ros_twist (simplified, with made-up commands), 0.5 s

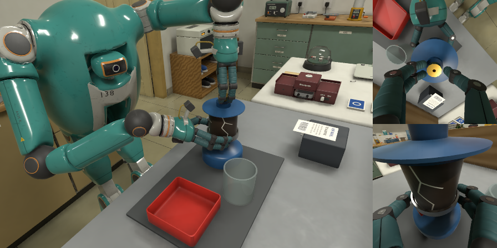R 539 58 102, 54 78 -33, 82 -57 -2, 82, tips 0 -51 146, 12 50 146, -12 46 146. L 544 68 222, 1 -1 -100, -71 71 -1, 33, tips 0 26 145, 12 -24 147, -12 -24 147. Base. Camera 867 -438 500, -58 63 -53, 76 65 -5

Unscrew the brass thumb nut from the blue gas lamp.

right_twist: {linear: {x: 0.000, y: 0.000, z: 0.000}, angular: {x: 0.00, y: 0.00, z: 0.00}}
right_gripper: {position: 0.068}
right_thumb: {thumb_x: 0.000, thumb_y: 0.000, thumb_z: 0.000}
right_index: {index_x: 0.000, index_y: 0.000, index_z: 0.000}
right_middle: {middle_x: 0.000, middle_y: 0.000, middle_z: 0.000}
left_twist: {linear: {x: 0.000, y: -0.002, z: -0.004}, angular: {x: 0.02, y: 0.01, z: -0.03}}
left_gripper: {position: 0.022}
left_thumb: {thumb_x: 0.000, thumb_y: -0.010, thumb_z: 0.000}
left_index: {index_x: 0.000, index_y: 0.010, index_z: 0.000}
left_middle: {middle_x: 0.000, middle_y: 0.012, middle_z: 0.000}
cmd_vel: {linear: {x: 0.000, y: 0.000}, angular: {z: 0.000}}
